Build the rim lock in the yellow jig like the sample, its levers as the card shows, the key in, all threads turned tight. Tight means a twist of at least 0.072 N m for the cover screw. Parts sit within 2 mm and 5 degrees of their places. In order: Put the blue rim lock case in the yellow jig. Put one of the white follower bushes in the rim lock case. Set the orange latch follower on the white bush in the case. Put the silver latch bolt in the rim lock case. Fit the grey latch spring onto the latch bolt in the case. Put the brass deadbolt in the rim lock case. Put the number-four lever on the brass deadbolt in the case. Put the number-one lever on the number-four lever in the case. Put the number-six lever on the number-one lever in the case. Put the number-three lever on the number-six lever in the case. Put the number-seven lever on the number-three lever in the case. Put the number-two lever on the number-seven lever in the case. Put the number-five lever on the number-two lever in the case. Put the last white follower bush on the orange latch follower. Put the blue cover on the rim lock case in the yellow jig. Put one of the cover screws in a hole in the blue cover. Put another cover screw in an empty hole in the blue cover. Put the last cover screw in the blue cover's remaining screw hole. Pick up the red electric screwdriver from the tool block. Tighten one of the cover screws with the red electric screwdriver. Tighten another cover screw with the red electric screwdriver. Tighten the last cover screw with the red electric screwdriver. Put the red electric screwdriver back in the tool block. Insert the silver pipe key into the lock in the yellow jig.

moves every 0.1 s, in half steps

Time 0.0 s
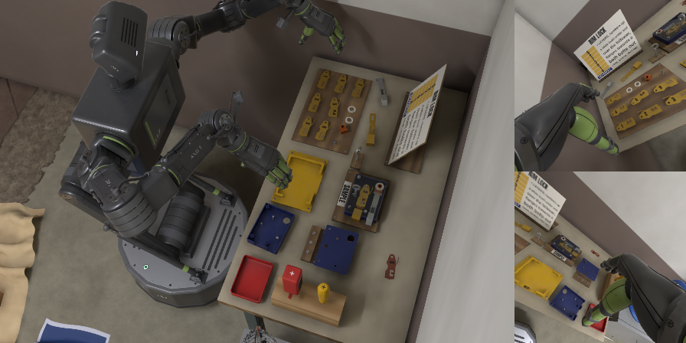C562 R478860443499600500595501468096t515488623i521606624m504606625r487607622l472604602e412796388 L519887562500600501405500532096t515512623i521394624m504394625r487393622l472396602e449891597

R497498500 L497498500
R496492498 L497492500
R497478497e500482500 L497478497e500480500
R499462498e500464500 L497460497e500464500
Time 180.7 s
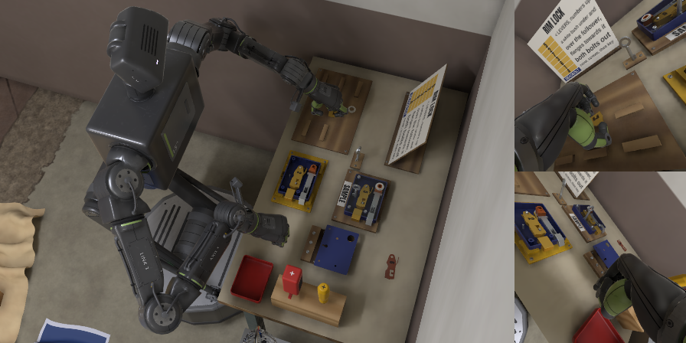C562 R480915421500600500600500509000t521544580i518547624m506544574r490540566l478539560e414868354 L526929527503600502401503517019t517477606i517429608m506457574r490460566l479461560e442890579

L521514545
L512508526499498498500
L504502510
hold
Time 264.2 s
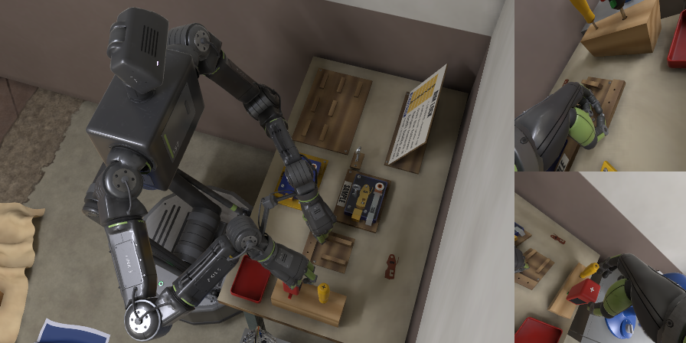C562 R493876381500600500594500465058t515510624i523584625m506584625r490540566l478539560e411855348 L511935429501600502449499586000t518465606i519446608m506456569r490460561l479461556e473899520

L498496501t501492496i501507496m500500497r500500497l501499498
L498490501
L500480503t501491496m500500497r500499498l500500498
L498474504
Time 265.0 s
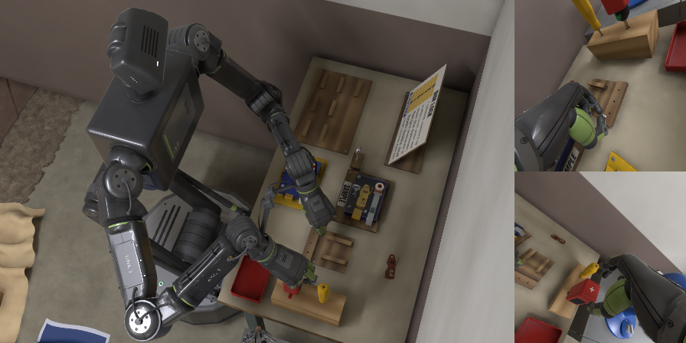C562 R493876380500600500594500465058t515510624i523584625m506584625r490540566l478539560e411855348 L510928433500600501449499586000t517465607i519446608m506455563r490458557l479459552e475898524

L483470581502500506500
L482474592502500506500t501491495r500498499l500499499
L482478595502500506500
L482484598502500506500
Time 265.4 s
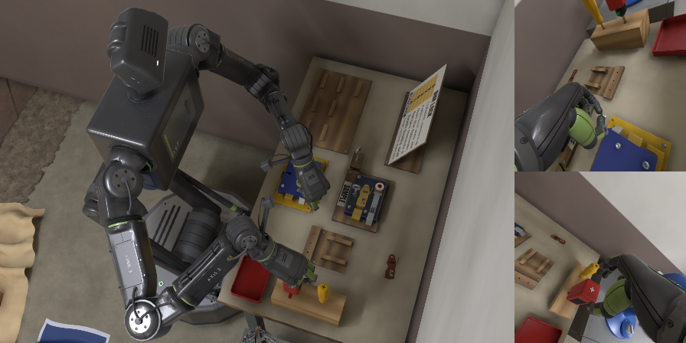C562 R493876381500600500594500465058t515510624i523584625m506584625r490540566l478539560e411855348 L506922452496600503449496586000t517465607i519446608m506455563r490457556l478458551e473897540

L482490598502500506500
L482496598501500507500
L481500597501500507500
L481506591502500506500
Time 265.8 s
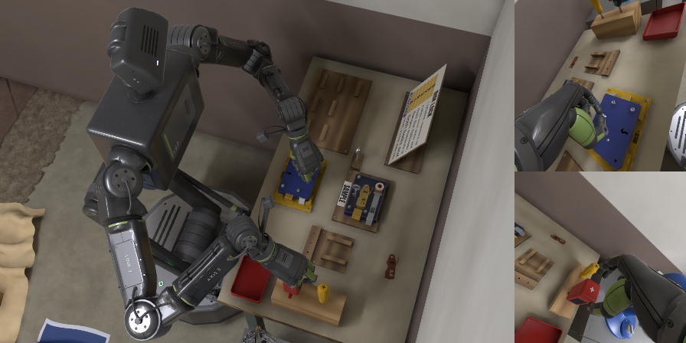C562 R493876381500600500594500465058t515510624i523584625m506584625r490540566l478539560e411855348 L501921474492600503450493586000t517465607i519446608m506455563r490457555l478458551e467893561

L483512581502500506500
L487514564
L490514549
L494516529501500502500
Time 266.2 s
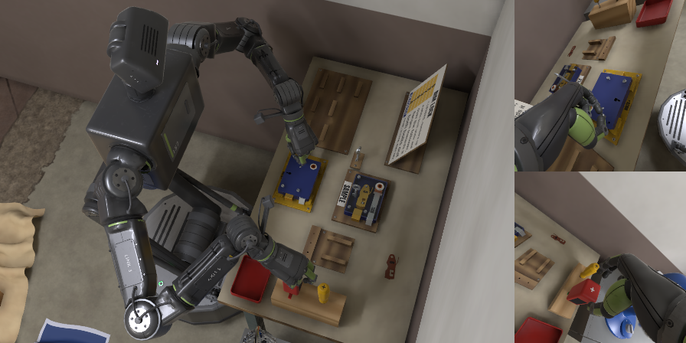C562 R493876381500600500594500465058t515510624i523584625m506584625r490540566l478539560e411855348 L498924488489599504450491586000t517465607i519446608m506455563r490457555l478458551e461886575

L498518513
L500512503
hold
hold
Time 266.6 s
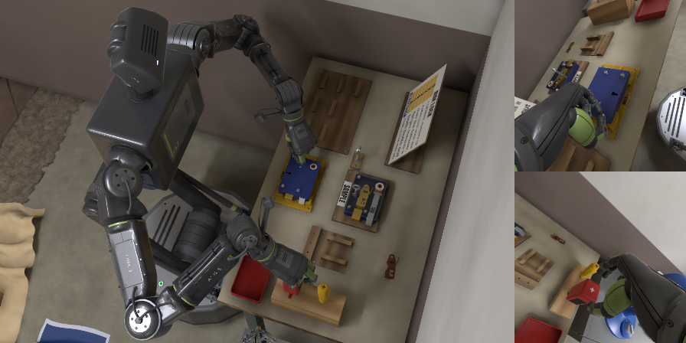C562 R493876381500600500594500465058t515510624i523584625m506584625r490540566l478539560e411855348 L498927490488599505450490586000t517465607i519446608m506455563r490457555l478458551e459885576

hold
L497500503498500494500
L496502501495500483500
L496502501495502483500
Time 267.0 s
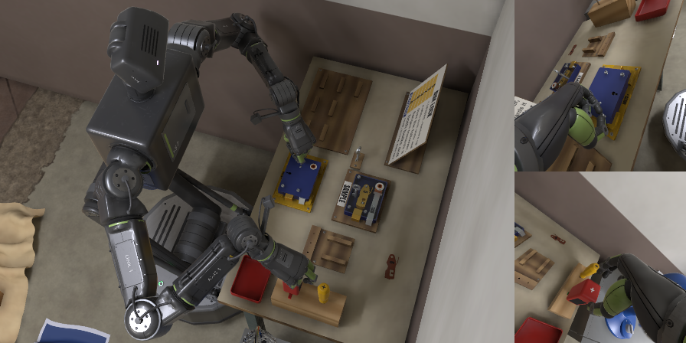C562 R493876381500600500594500465058t515510624i523584625m506584625r490540566l478539560e411855348 L498927490494600503450494586000t517465607i519446608m506455563r490457555l478458551e457885578

L497502503498502491500
L498502501
L499502498
L499502498
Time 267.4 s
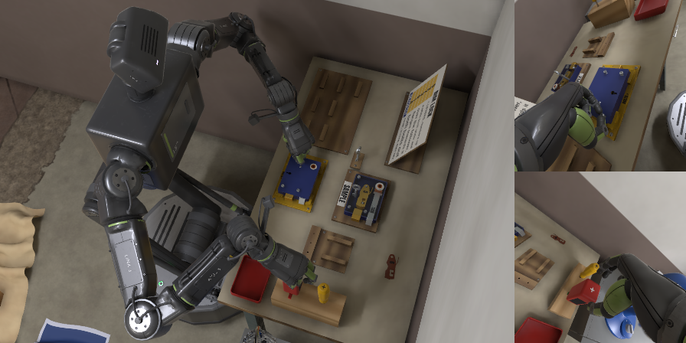C562 R493876381500600500594500465058t515510624i523584625m506584625r490540566l478539560e411855348 L498928490498600502450497587000t517465607i519446608m506455563r490457555l478458551e456885579

L498500501
L498500501
L498500501
hold
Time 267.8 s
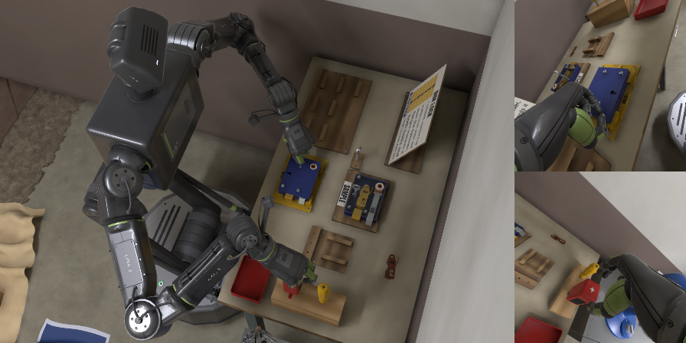C562 R493876381500600500594500465058t515510624i523584625m506584625r490540566l478539560e411855348 L498929490498600502450497587000t517465607i519446608m506455563r490457555l478458551e456885578

L498500501
L498502501
L498502501
L498502501
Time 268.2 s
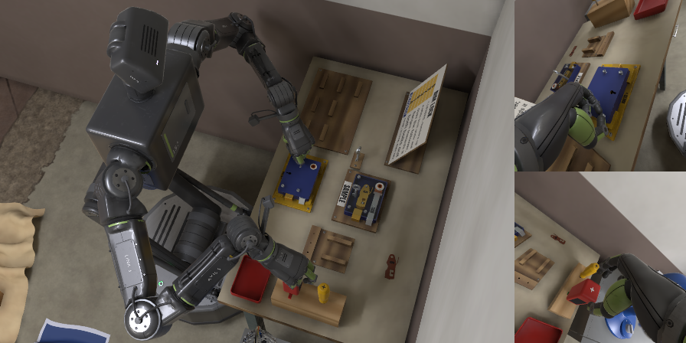C562 R493876381500600500594500465058t515510624i523584625m506584625r490540566l478539560e411855348 L498929490498600502450497587000t517465607i519446608m506455563r490457555l478458551e455886578

L498500501
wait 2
Lt501495497i501504498
Lt500499500i500501500
Lt500502500i500498500
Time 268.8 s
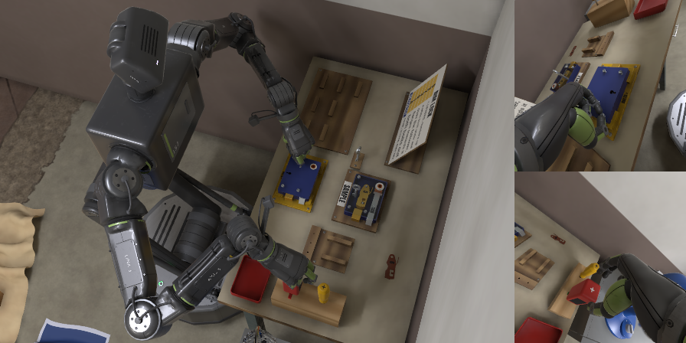C562 R493876381500600500594500465058t515510624i523584625m506584625r490540566l478539560e411855348 L498929490498600502450497587000t518465607i519446608m506455563r490457555l478458551e455886578

Lt500505501i499495500
Lt500510501i499487500m500501503r500501502l500501501
Lt500506500i499490500m500501507r500504504l501503503
Lm500502507r500501505l501502505
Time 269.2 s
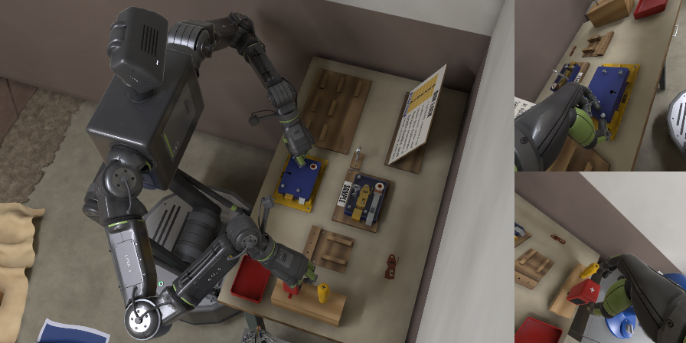C562 R493876381500600500594500465058t515510624i523584625m506584625r490540566l478539560e411855348 L498929490498600502450497587011t518472607i518436608m506456566r490458557l478459552e455886578

Lm500501507r500501503
R498508501 L500488503t500499499m500500505r500500506l500500502
R497528503 L503472503l500500503
R494546502 L516460512m500499502r500501505
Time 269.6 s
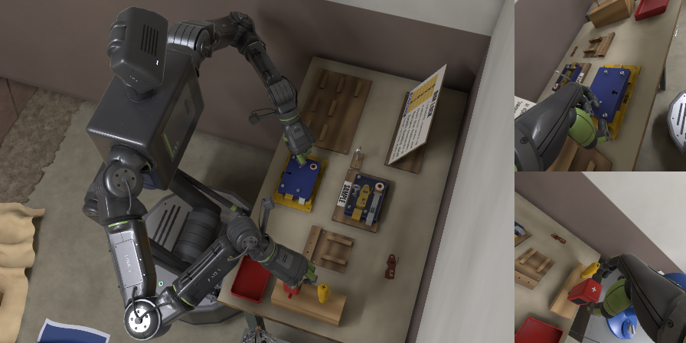C562 R493879381500600500594500465058t515510624i523584625m506584625r490540566l478539560e410856348 L498927490498600502450497587011t518472606i518435608m506457573r490460564l478461556e456885579

R494554502500502500500 L535454528499500498500r500500502l500500503
R495550504 L554454543m500500501
R497544503 L567456553
R497536503 L574464557499500498500l501500501
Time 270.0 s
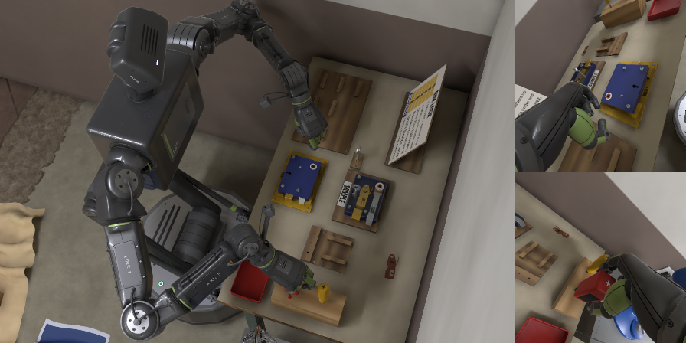C562 R492890381500600500593500465058t515510624i523584625m506584625r490540566l478539560e407860349 L509917499499600502450498587011t518471606i518434608m506456574r490460566l478461559e461875584

R498530501 L578474559
R497520500 L577484558
R497508500 L570494553500500497500
L554504543
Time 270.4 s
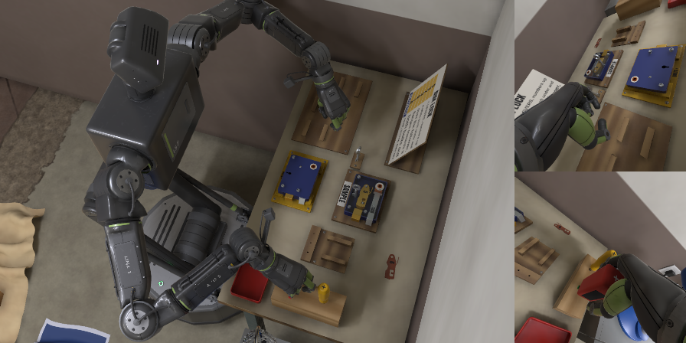C562 R492895382500600500593501465058t515510624i523584625m506584625r490540566l478539560e406862349 L526913512500600501450499587011t518471606i518434608m506457574r490460566l479461560e464868587

L538510531
R497498500 L523508517
L508502506
hold
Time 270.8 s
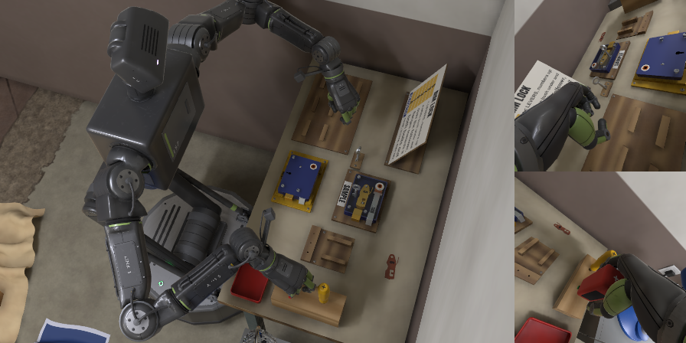C562 R492895382500600500593500464058t515510624i523584625m506584625r490540566l478539560e406862349 L532915516500600501450499587011t518471606i518434608m506457574r490460566l479461560e465868587

hold
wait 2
R499498498 L496498498
R497498497
hold
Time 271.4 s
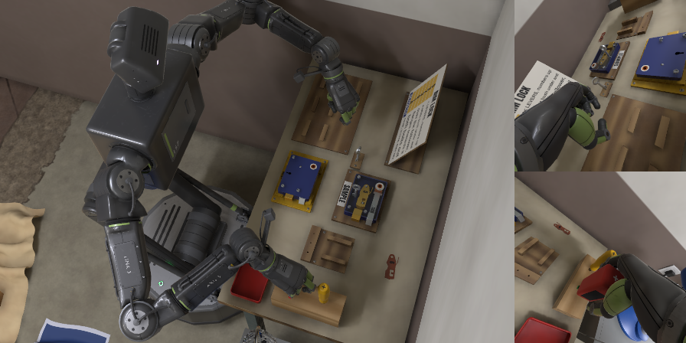C562 R492895381500600500593500464058t515510624i523584625m506584625r490540566l478539560e406862349 L532915516500600501450499587011t518471606i518434608m506457574r490460566l479461560e465868587

hold
hold
Rt500506500i500495500m500495500
hold
Rm500495500
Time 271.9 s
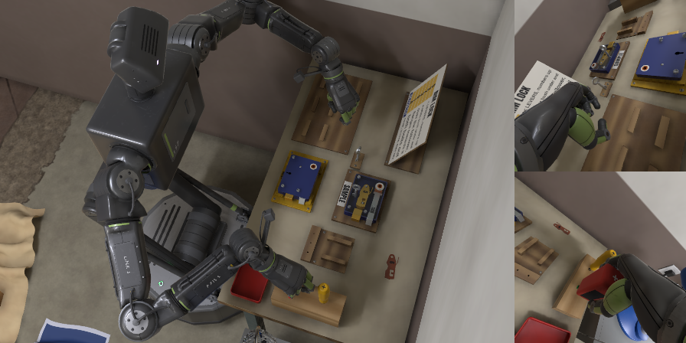C562 R492895381500600500593500464050t515515624i523580625m506579625r490540566l478539560e405862349 L532915516500600501450499587011t518471606i518434608m506457574r490460566l479461560e465868587

Rt500504500i500495500m500495500
Rt500504500i500495500m500495500
Ri500495500m500495500
Rt500504500i500495500m500495500
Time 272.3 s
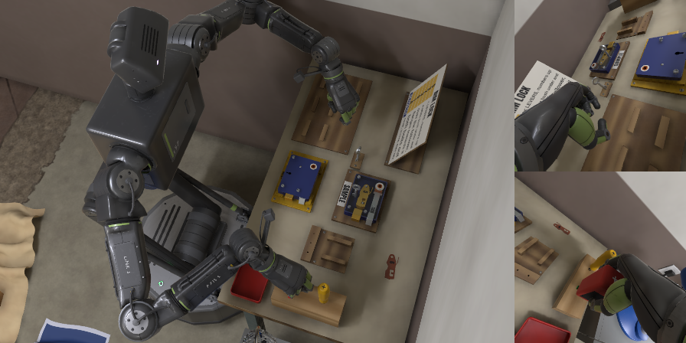C562 R492895381500600500593500464041t515518624i523574626m506574625r490540566l478539560e405862349 L532915516500600501450499587011t518471606i518434608m506457574r490460566l479461560e465868587

Rt500504500i500495500m500495500
Rt500499500i500495500m500501500
Rt501507499i500497499m500497499
Rt502521495i499491498m500491497r500500497l501501498
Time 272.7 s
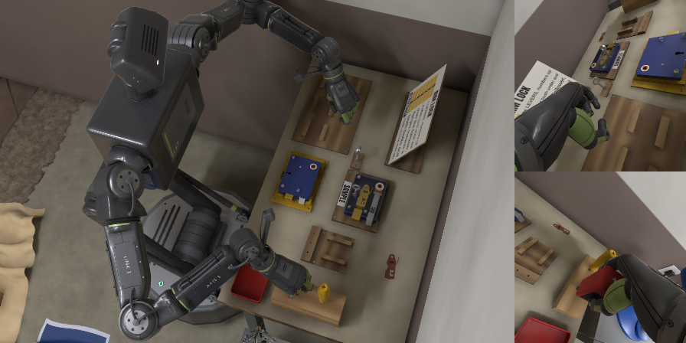C562 R492895381500600500593500464039t515519625i523572625m506573625r490540566l478539560e405862349 L532915516500600501450499587011t518471606i518434608m506457574r490460566l479461560e465868587

Rt503534490i499485496m499484495
R498488501t503536488i498483495m499484494r500500497l501501497
R498468501t504536488i498481495m499482494r500500497
R500448500r500500497l500500498
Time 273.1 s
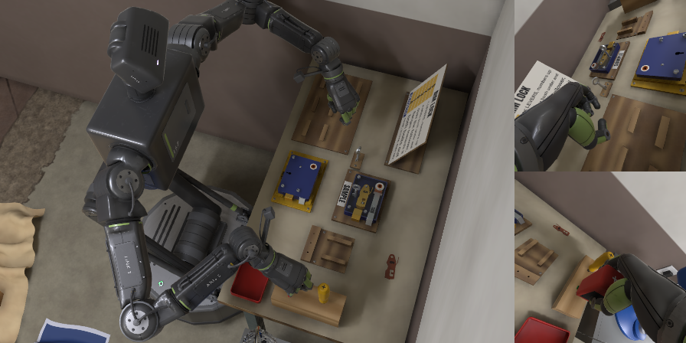C562 R492893381499600500593501464036t515521624i523572625m506572625r490540562l479540557e406861349 L532915516500600502450499587011t518471606i518434608m506457574r490460566l479461560e465868587

R499436498r500500497l500500498
R498432501r500500497l500500498
R498434501
R502444520502496499500r500501497l500501498
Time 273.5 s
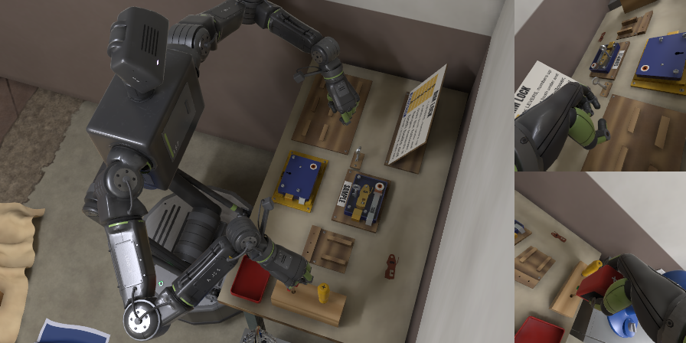C562 R492878381500600500594500465036t515521624i523571625m506572625r490540559l479540554e410857348 L532915516500600502450499587011t518471606i518434608m506457574r490460566l479461560e465868587

R504460553502486499500
R506474580500480500500e552500513
R508482594500476500500r500501499l500501498e562504523
R509486601500474500500e568506529
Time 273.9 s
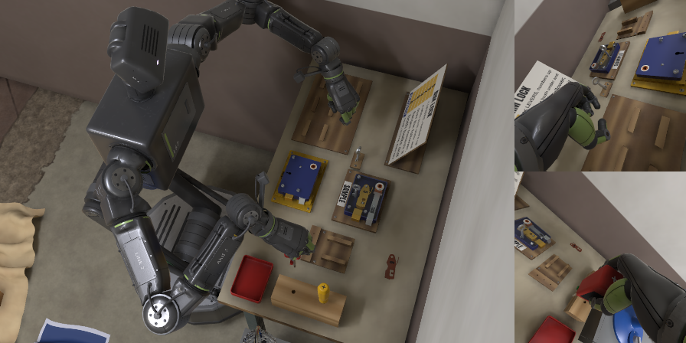C562 R494873399500600500598500480036t515521624i523571625m506572625r490541557l478542552e421857351 L532915516500600502450499587011t518471606i518434608m506457574r490460566l479461560e465868587

R509492604500474500500e570508534
R507496603500474500500t503536488r499501499e568508539
R506498601500474500500 L497498500
R506502601500474500500
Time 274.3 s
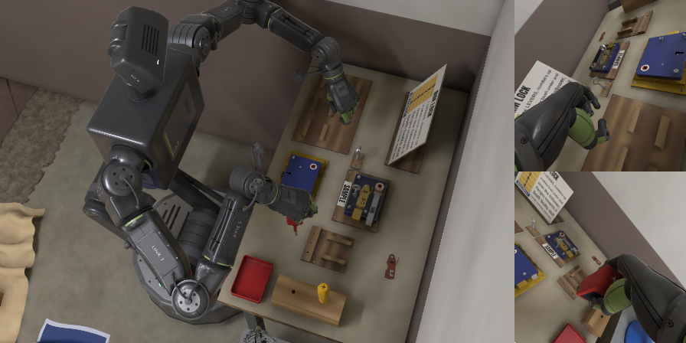C562 R495873422500600499600500500036t515521624i523571625m506572625r490542556l478542551e436859360 L532915516500600502450499587011t518471606i518434608m506457574r490460566l479461560e465868587

R508506600502474499500
R508510600503474500500
R508514600500474500500
R506518595500476500500
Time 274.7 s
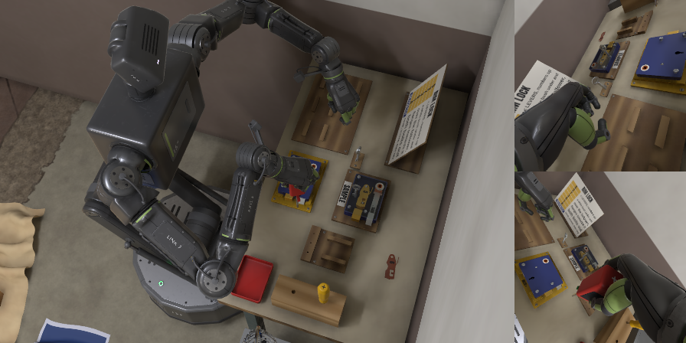C562 R497877444499600499598501520036t515521624i523571625m506572625r490542556l478542551e449861373 L532915516500600501450499587011t518471606i518434608m506457574r490460566l479461560e465868587

R504520590502476499500
R503520577502480499500
R502518557502484499500
R500518537502488499500
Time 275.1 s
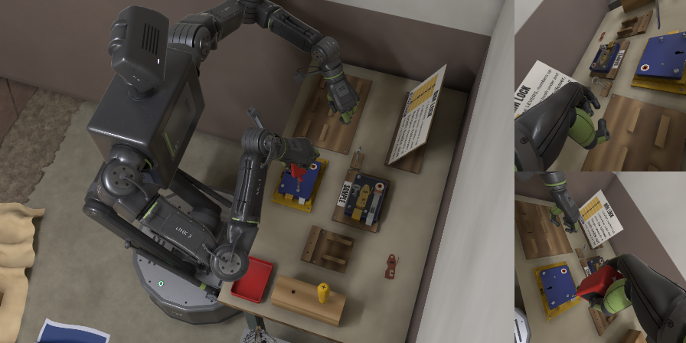C562 R498881459500600500595500533036t515521624i523571625m506572625r490542556l478542551e455864384 L532915516500600501450499587011t518471606i518434608m506457574r490460566l479461560e465868587

R498520515
R497516503
hold
R499498498
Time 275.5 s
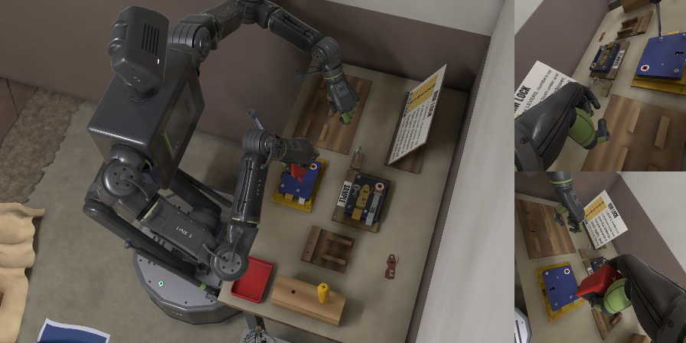C562 R498885461500600500594500535036t515521624i523571625m506572625r490542556l478542551e454866385 L532915516500600501450499587011t518471606i518434608m506457574r490460566l479461560e465868587

hold
hold
R496498498
R496502495
R495506494
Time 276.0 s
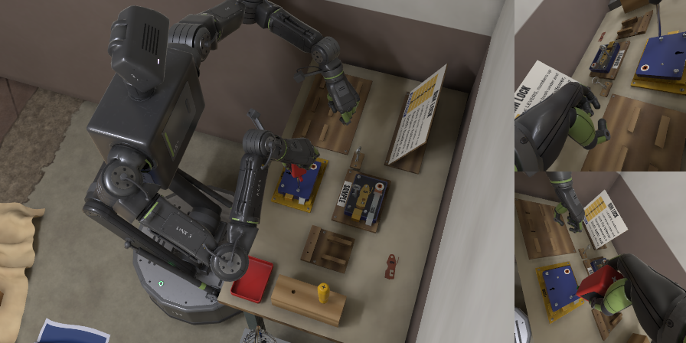C562 R498886461500600500594500535036t515521624i523571625m506572625r490542556l478542551e454867384 L532915516500600501450499587011t518471606i518434608m506457574r490460566l479461560e465868587

R495508497
R496508498
R497506500
R497508500
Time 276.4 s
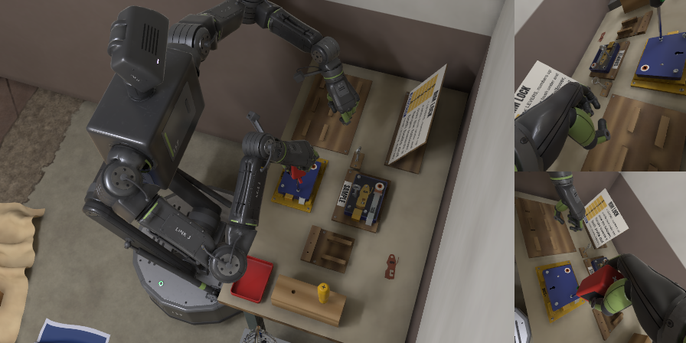C562 R498888461500600500594500534036t515521624i523571625m506572625r490542556l478542551e453868384 L532915516500600501450499587011t518471606i518434608m506457574r490460566l479461560e465868587

hold
R497508497500502500500
hold
hold
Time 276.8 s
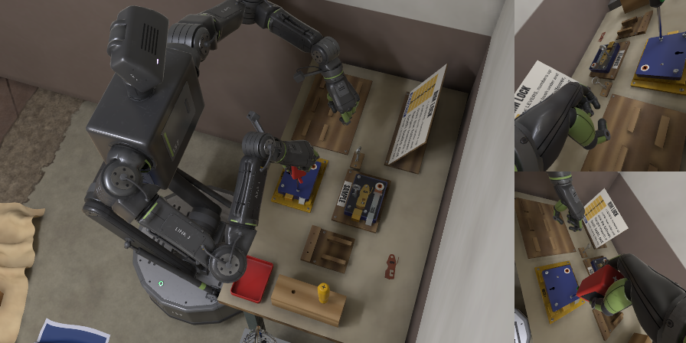C562 R498888461500600500594499534035t514521624i523571625m506572625r490542556l478542551e453868384 L532915516500600501450499587011t518471606i518434608m506457574r490460566l479461560e465868587

hold
hold
hold
hold
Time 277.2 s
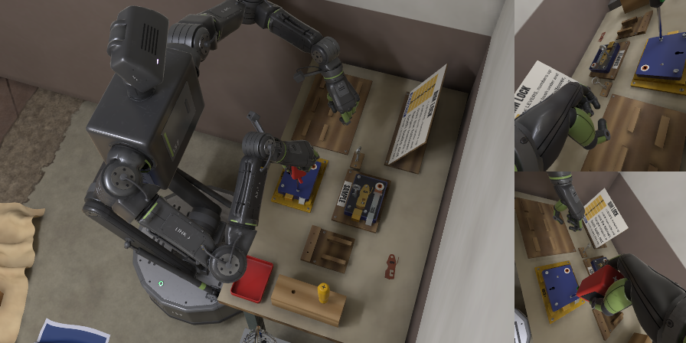C562 R498888461500600500594500534035t514521624i523571625m506572625r490542556l478542551e453868384 L532915516500600501450499587011t518471606i518434608m506457574r490460566l479461560e465868587

hold
R496508498498502501500
hold
hold
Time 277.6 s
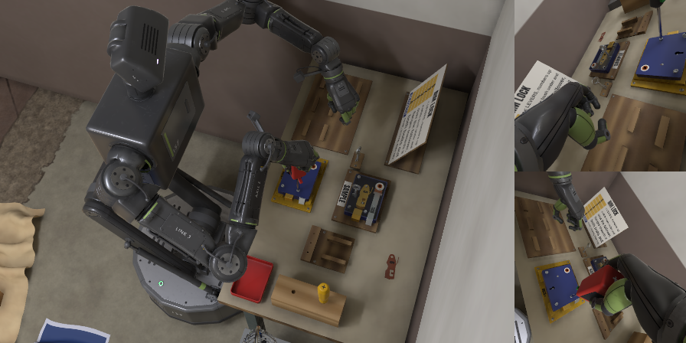C562 R498888461500600500594500533035t514521624i523571625m506572625r490542556l478542551e453868384 L532915516500600501450499587011t518471606i518434608m506457574r490460566l479461560e465868587

hold
hold
hold
hold
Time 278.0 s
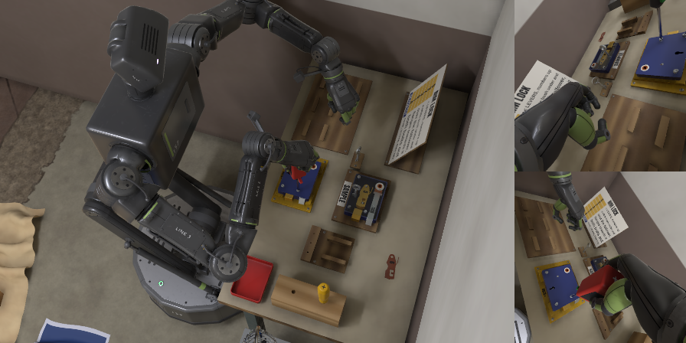C562 R498888461500600500594500533035t514521624i523571625m506572625r490542556l478542551e453868384 L532915516500600501450499587011t518471606i518434608m506457574r490460566l479461560e465868587

R496508498
Rt505536488r500501500
R496508498500502500500
hold
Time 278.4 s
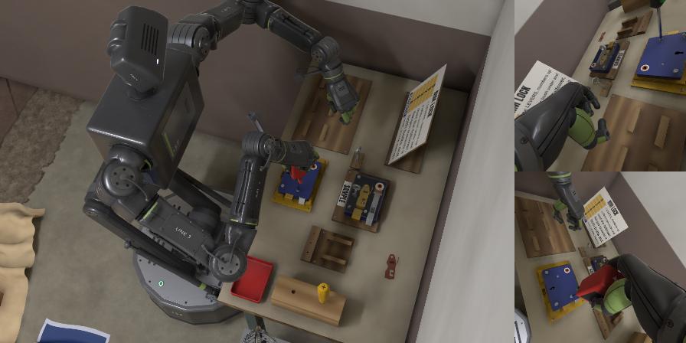C562 R498888461500600500595500533035t514521624i523571625m506572625r490543556l478542551e453868384 L532915516500600501450499587011t518471606i518434608m506457574r490460566l479461560e465868587

hold
hold
hold
hold
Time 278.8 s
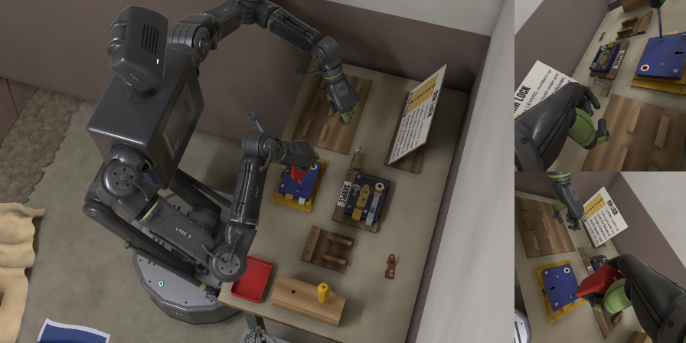C562 R498888461500600500595500532035t514521624i523571625m506572625r490543556l478542551e453868384 L532915516500600501450499587011t518471606i518434608m506457574r490460566l479461560e465868587

hold
hold
R497508497
R497508497500502500500
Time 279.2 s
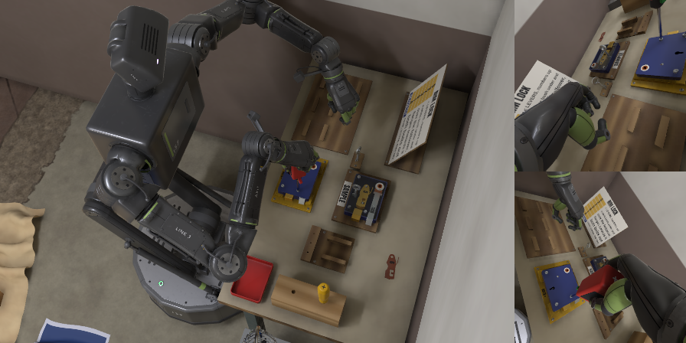C562 R498888461500600500595500532035t514521624i523571625m506572625r490543556l478542551e453868384 L532915516500600501450499587011t518471606i518434608m506457574r490460566l479461560e465868587

hold
hold
hold
R497508500
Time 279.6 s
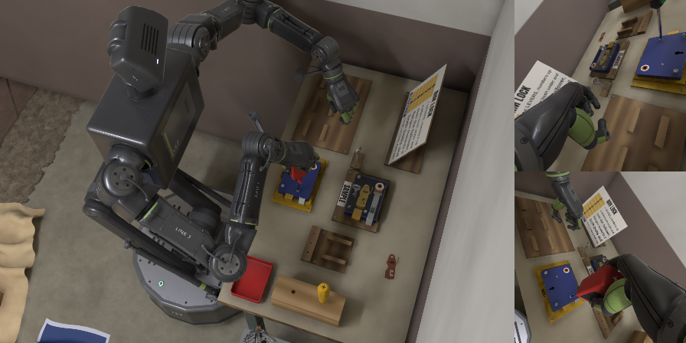C562 R498888460500600500595500532035t514521624i523571625m506572625r490543556l478542551e453868384 L532915516500600501450499587011t518471606i518434608m506457574r490460566l479461560e465868587

hold
hold
R496508498
hold
